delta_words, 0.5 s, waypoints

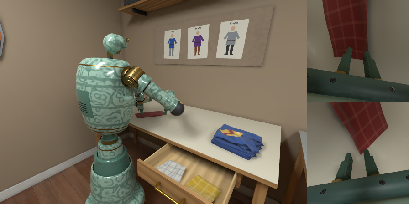R 106 463 1248, -11 85 52, 4 -52 85, 26. L -106 457 1218, 1 90 44, -1 44 -90, 26. Base. Camera 1320, 0 29 96, 100 1 0

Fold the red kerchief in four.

R left 11 up 17 near 2 tipnear 5 cw 12 tipleft 5 open 6 L right 8 up 20 away 33 tipnear 8 cw 16 tipright 1 open 6 B500500500
